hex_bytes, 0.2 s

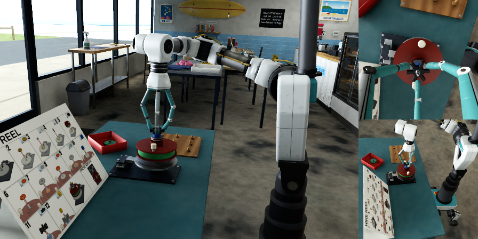R -62 360 1054, 0 100 0, 88 0 -47, 42, tips 0 -28 200, 23 14 200, -24 13 200. Base. Camera 540, 1 29 96, 100 -5 0

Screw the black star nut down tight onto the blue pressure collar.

81F7F76CD800800800C1480080E802800800800800800800800800800
